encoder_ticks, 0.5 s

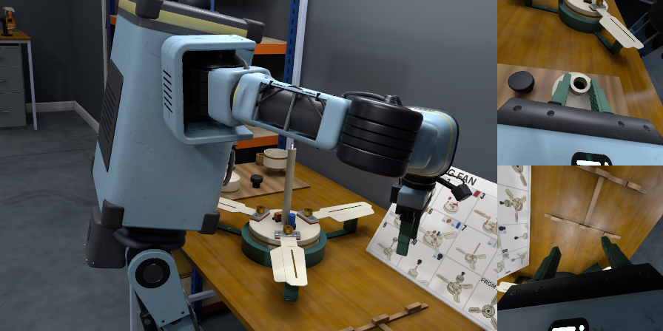R joints 103 73 -107 115 -96 77 -88, 381 -379 205, 0 0 -100, -76 -65 0, 74. L joints 73 83 -116 90 164 -59 44, 255 400 91, 3 -86 -51, -100 -4 2, 34. Torso joints 507. Base. Camera -259 -1112 668, 34 88 -34, 94 -34 6
3218,2873,833,3357,960,2921,1051,74,2876,2993,723,3067,3916,1376,2546,34,507,0,0,2048

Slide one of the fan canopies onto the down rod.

3218,2874,833,3357,960,2920,1050,74,2914,3034,749,3156,3840,1396,2638,29,507,0,0,2048
